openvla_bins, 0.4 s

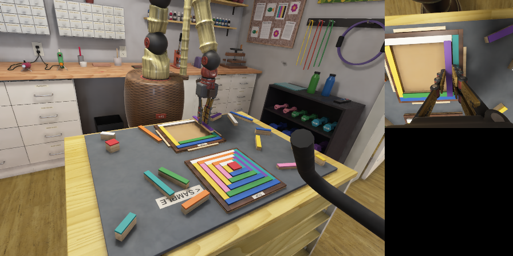R 52 -42 985, -10 89 44, 87 -14 48, 18. Base. Camera 1322, 9 -89 -44

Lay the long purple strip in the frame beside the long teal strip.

129 129 130 128 127 128 22 128 128 128
